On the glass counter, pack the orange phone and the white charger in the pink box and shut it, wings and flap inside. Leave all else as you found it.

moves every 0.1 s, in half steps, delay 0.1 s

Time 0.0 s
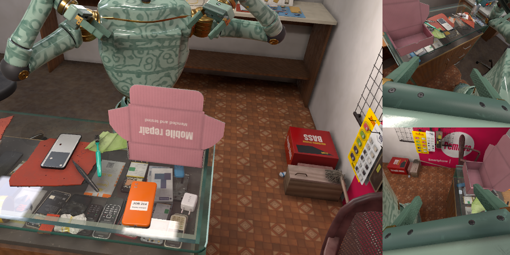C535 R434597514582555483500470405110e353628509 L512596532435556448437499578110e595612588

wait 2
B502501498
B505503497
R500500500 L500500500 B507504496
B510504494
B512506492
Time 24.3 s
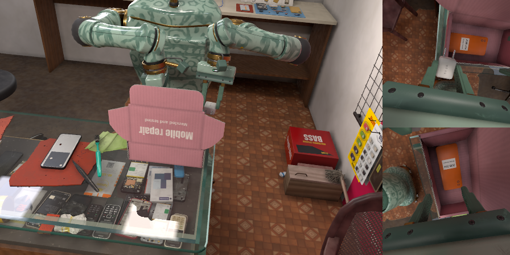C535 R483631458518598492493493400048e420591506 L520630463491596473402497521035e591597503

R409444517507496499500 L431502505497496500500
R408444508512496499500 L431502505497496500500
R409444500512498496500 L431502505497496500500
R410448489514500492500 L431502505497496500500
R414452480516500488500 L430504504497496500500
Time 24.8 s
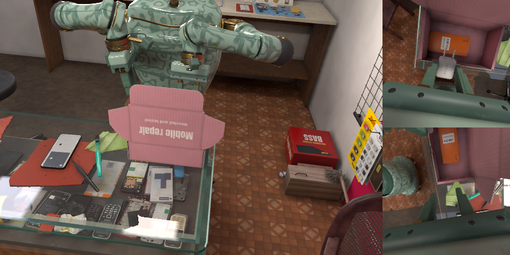C535 R459616460521598499496500400040e403583513 L501632464493596471401498517035e575595495

R430462475512500486500 L430506504497496500500
R450474475507502487500 L431506503497496500500
R475488484504502492500 L438506502496496501500
R494496495 L446504502496496501500
L454504503497498500500
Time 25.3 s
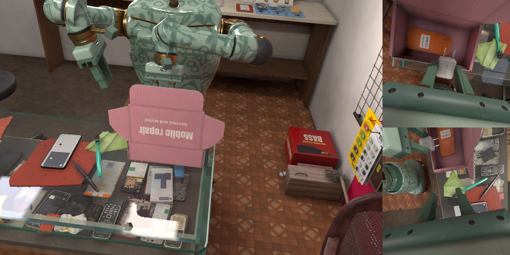C535 R446609455531595507496508400040e402579515 L483634464495595469401499513035e557594491

L461504502497498500500
L478502502
hold
L500498503
hold
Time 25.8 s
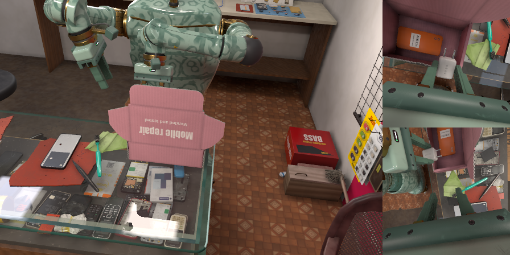C535 R446609455531595507496508400040e402579515 L476634464496594467401500511035e549594491

hold
hold
L499510486
L497526467
L492542451
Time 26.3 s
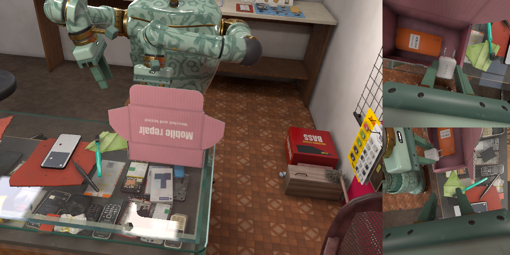C535 R446609455531595506496508400040e402579515 L476636462496594467401500511035e549595491

L493552445
L495560461498498501500
L497564482
L499558496
L500548500
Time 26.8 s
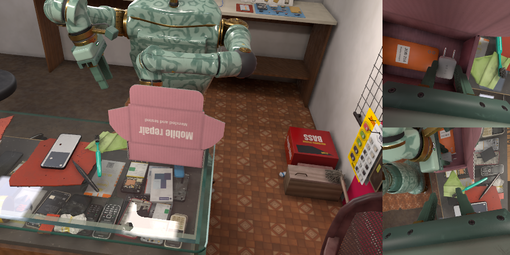C535 R446609455531595507496508400040e402579515 L474653452496594467401500510035e546606490

L501534502
L501520502500500500510
L501508502500500500506
hold
hold
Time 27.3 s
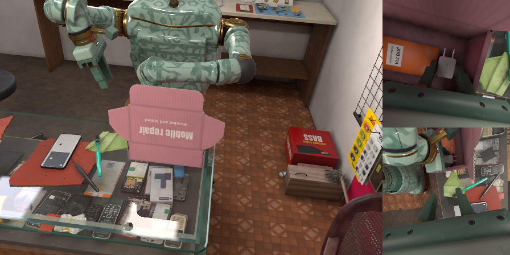C535 R446609455531595507496508400040e402579515 L474659452496594467401500510041e546609490

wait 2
R496496498 L501482507
R495494494500500497500 L501464514e503486500
R495494494502500496500 L503444520
R494494492502500496500 L504434525
R494494492500500497500 L508430524
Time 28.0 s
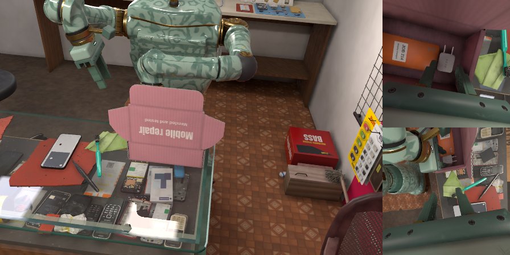C535 R444608453533594508496509401040e404579514 L475650455496594467401499510041e547604490

R492494493499500496500 L515434519499502498500
R494496492499502496500 L529448505497514500500
R495496491499502496500 L543464490494528499500
R500498490499502496500 L553472480493536501500
R499500488498502494500 L556474477493536501500
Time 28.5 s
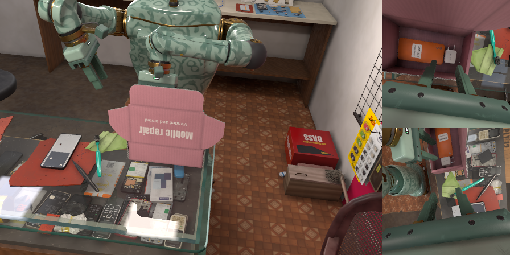C535 R443607451536593507496509401040e405579513 L481637457493593465402500521041e555597491

R499500488497502492500 L557470479491536502500
R499500488498502491500 L555468480491536502500
R499500488499502493500 L555464483494536502500
R500500487498502494500 L555462486494536502500
R500502487497502492500 L554458488494536502500
